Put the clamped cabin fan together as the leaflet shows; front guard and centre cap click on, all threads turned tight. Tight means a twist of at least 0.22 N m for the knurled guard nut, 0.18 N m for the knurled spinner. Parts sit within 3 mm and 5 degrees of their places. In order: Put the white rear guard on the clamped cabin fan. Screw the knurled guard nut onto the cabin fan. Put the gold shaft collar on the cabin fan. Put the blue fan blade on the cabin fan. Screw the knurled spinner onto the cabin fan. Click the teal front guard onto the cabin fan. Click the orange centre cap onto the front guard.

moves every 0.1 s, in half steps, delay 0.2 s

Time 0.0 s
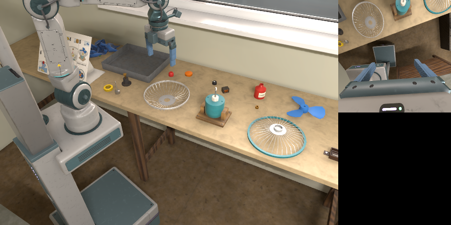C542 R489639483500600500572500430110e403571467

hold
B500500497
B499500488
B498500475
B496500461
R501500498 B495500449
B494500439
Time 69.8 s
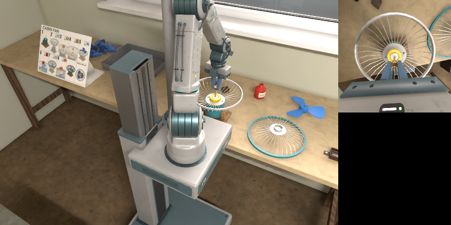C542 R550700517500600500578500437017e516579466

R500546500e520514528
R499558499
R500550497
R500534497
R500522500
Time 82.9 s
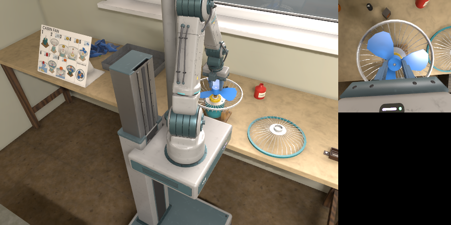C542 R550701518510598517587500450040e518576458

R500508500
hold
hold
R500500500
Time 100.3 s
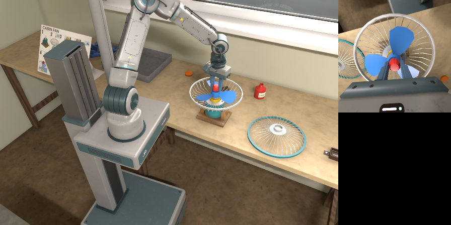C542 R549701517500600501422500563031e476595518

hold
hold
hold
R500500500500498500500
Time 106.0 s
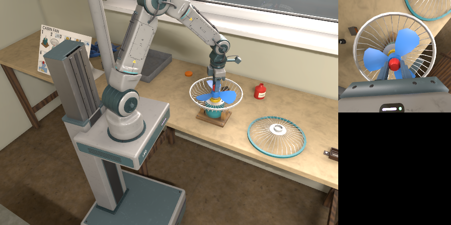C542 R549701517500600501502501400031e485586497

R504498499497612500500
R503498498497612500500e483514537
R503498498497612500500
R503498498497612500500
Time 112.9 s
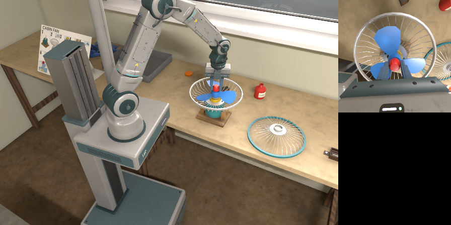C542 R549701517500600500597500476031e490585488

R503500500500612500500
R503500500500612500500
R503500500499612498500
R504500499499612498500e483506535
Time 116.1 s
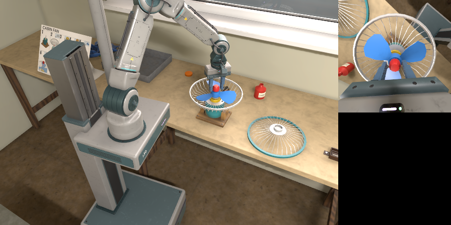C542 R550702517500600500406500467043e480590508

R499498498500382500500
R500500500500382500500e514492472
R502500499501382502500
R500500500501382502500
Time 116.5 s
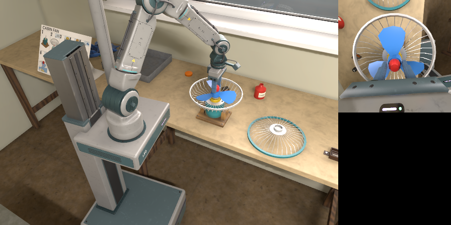C542 R550702517500600500460500408043e484587501

R500500500501382502500
R500500500502382499500
R500498500502382499500e512496476
R499498498500382500500
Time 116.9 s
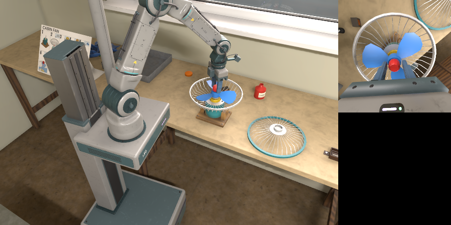C542 R550702517500600500540500409043e487586495

R498500501500382500500
R500500500501382502500
R499500498501384502500
R500500500500384500500
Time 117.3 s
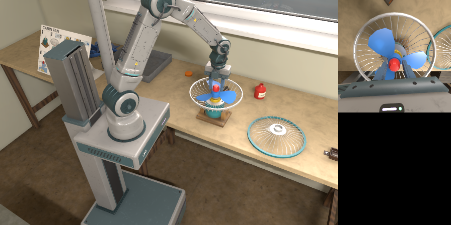C542 R550702517500600500595500468043e490585489

R500500500502382499500e512500479
R500500500502382499500
R499500498501382502500
R500500500500384500500
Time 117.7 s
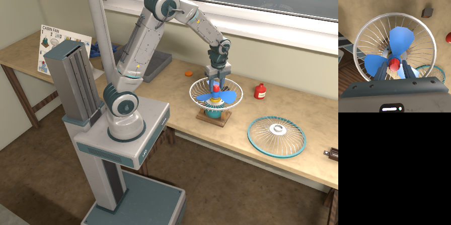C542 R550702517500600500583500556043e493585483

R500500500500418500500
R500498500502464499500
hold
hold
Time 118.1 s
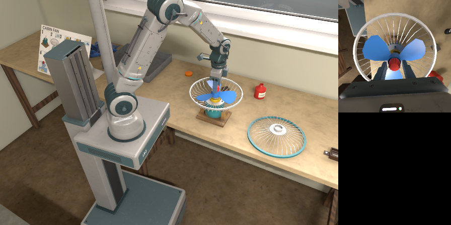C542 R550702517500600500533500594043e496586479

hold
R500500500500500500460
R500500500500500500460
R500500500500500500463
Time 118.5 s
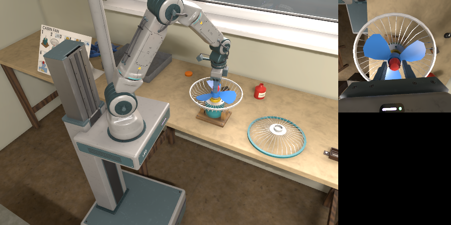C542 R550701517500600500530500595043e496586479

hold
R500500500500516500500
R500500500500556500500
R500500500498592501500
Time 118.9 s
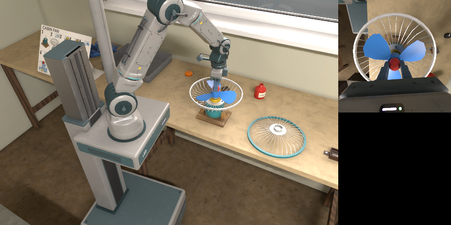C542 R550701517500600500533500594031e495586479

R500500500498610501500e484500529
R500500500498612501500
R500500500498612501500
R501500502498612501500
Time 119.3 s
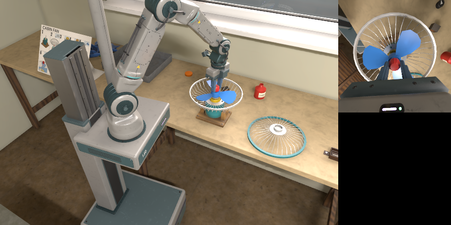C542 R550701517501600500581499559031e493585482

R501500502498612501500
R501500502498612501500e487502532
R501500502498612501500
R503500500498614501500
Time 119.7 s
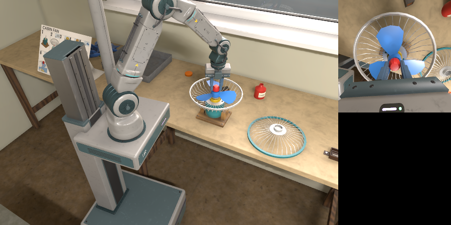C542 R549701517501600500599499485031e491585487

R503500500498614501500
R503500500500612500500
R503500500500612500500
R504500499500612500500e485508533
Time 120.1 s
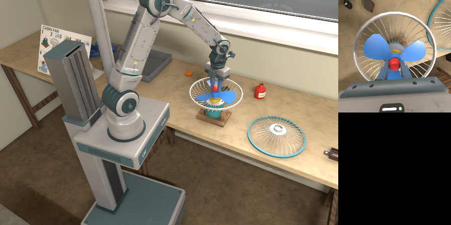C542 R549701517500600500560500420031e488586493

R504500499500614500500
R504500499500614500500
R504500499497612500500
R504500499497612500500
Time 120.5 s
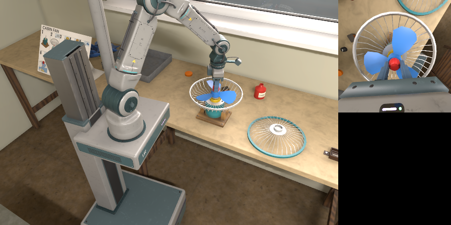C542 R549702517500600501486501401031e485587499

R504500499497612500500
R503500498497612500500
R505500496498612501500e482518540
R503500498498614501500
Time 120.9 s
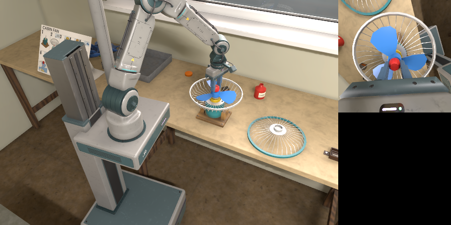C542 R549702517500600501420501440031e482588504

R502500496497614500500
R502500496498612501500
R502500496498612501500
R502500496498596501500
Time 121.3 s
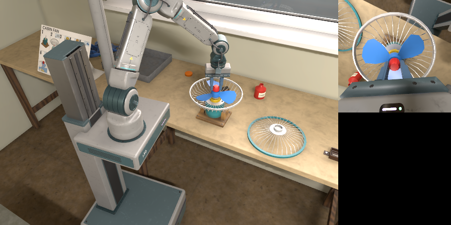C542 R550702517500600501403500523031e478592513

R502498496498556501500
R500498497498520501500
hold
hold
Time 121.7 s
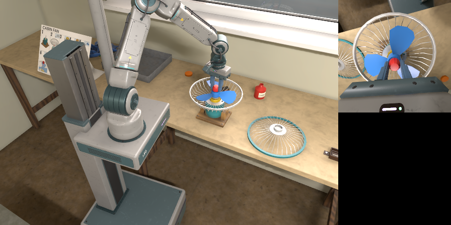C542 R550702517500600501422500563031e476595517

R500498497498498501513
hold
R500500497
hold
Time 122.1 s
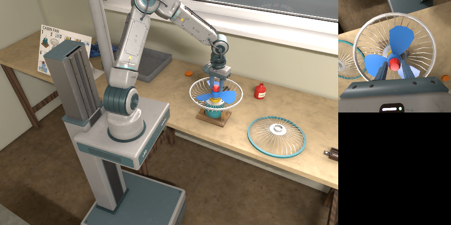C542 R550701517500600500422500563044e476595518

hold
R500500500500488500500
R500500500500470500500e504496495
R500500500500436500500
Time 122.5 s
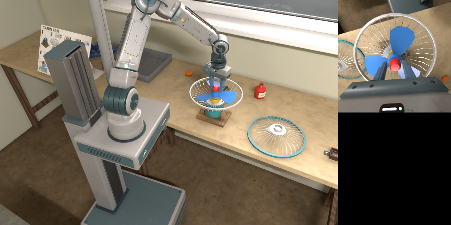C542 R550702517500600500422500563044e476595518

R499500498500406500500
R499500498501388502500
R499500498501382502500
R500500500500382500500e517484465
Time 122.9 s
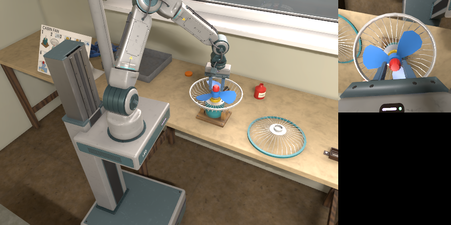C542 R550702517500600500402500518044e478593514

R500500500500382500500
R500500500501382502500
R502500499501382502500
R500498500503382500500e513490468
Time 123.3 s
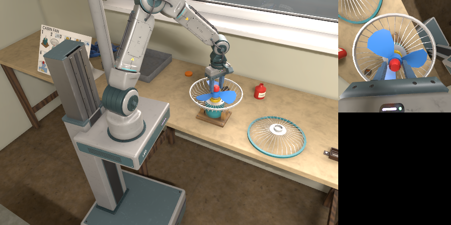C542 R550702517500600500420500440044e481589507

R498498501502382499500
R497500500500382500500
R500500497500382500500
R502500499501382502500
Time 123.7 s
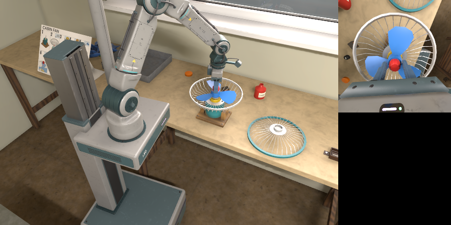C542 R550702517500600500490500400044e484587500

R500500500501382502500
R500500500500382500500
R500500500502382499500e511496477
R500498500500382500500
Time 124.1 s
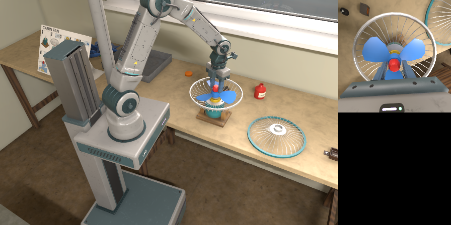C542 R550702517500600500566500425044e488586493

R500500500500384500500
R500500500500384500500
R499500498501382502500
R499500498501382502500
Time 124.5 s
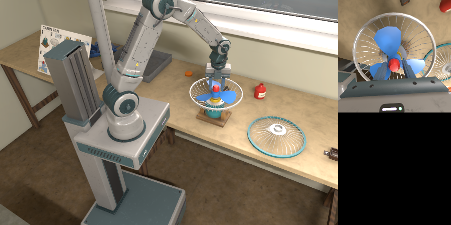C542 R550702517500600500600500497044e491585488

R500500500503382500500e512500476
R500500500502382499500
R498498501502384499500
R500500500500418500500
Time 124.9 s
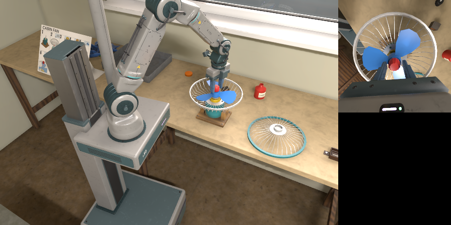C542 R550702517500600500570500572044e494586483

hold
R500500500500492500500
hold
hold
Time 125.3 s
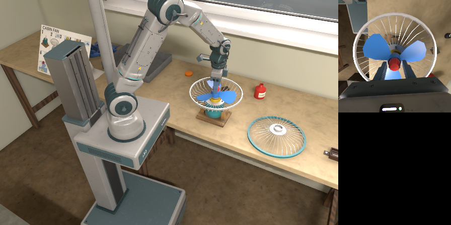C542 R550702517500600500530500595044e496586479

R500500500500502500460
R500500500500502500460
R500500500500500500490
R500500500500500500490
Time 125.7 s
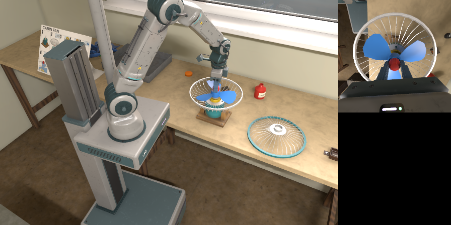C542 R550702517500600500530500595031e496586479

R500500500500516500490
R500500500500558500500
R500500500500596500500
R500500500500614500500
R500500500498618501500
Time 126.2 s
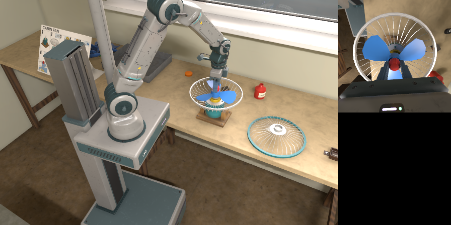C542 R550702517500600500545500590031e495586480

R500500500498618501500e482500533
R501500502498616501500
R501500502498616501500
R501500502498618501500
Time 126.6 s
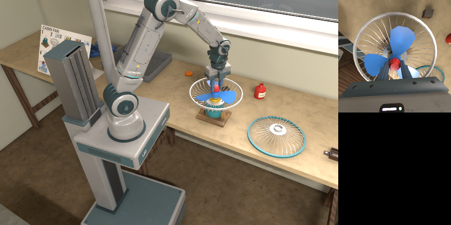C542 R550702517500600501596500530031e492585485

R501500502498618501500
R503500500498616501500
R504500502500616500500
R504500502500618500500e484506532
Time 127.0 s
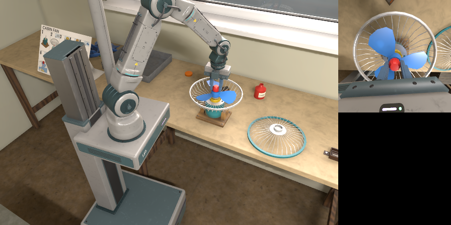C542 R549702517500600500587500451031e489586490

R506500501499618498500
R504500499499616498500
R504500499499616498500
R504500499497618500500
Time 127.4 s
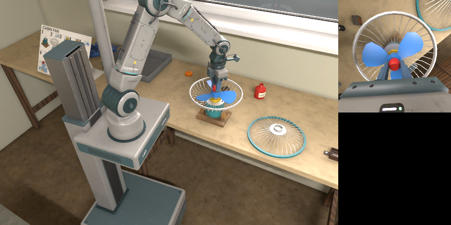C542 R549702517500600500524500403031e486586496

R504498499497618500500
R504498499497618500500e482512540
R505498496497616500500
R505498496497616500500
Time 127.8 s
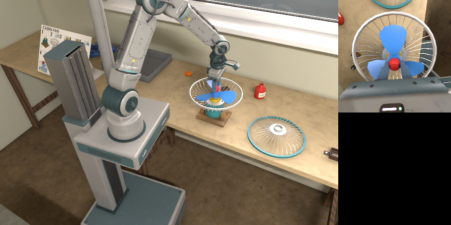C542 R549702517500600501446501416031e483588502

R505498496497616500500
R503498498497618500500e480522544
R502498496498618501500
R502498496498606501500
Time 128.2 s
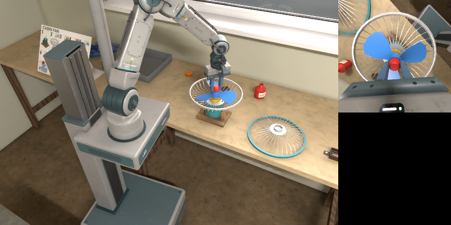C542 R549702517500600501402500481031e480590509

R502498496498578501500
R502498496500552500500
R502498496500534500500
R502498496500522500500
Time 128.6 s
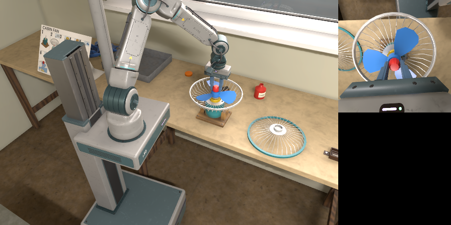C542 R550702517500600500413500549031e477594516

Re497506512
hold
hold
hold
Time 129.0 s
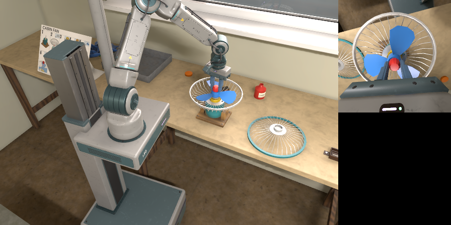C542 R550702517500600501421500562031e476595518

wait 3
R500498497498510501500
R500498497498516501500
hold
hold
